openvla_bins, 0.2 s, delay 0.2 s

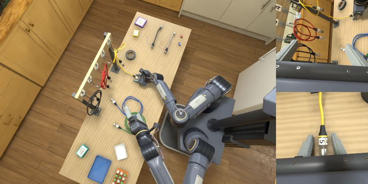R -13 -108 1287, -62 -8 78, 43 -87 25, 41. L -27 108 893, -35 -70 61, 50 41 76, 110. Base. Camera 1222, -1 -28 -96

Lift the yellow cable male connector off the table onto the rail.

128 128 127 127 128 129 3 128 128 128 128 128 128 255 128 128 128
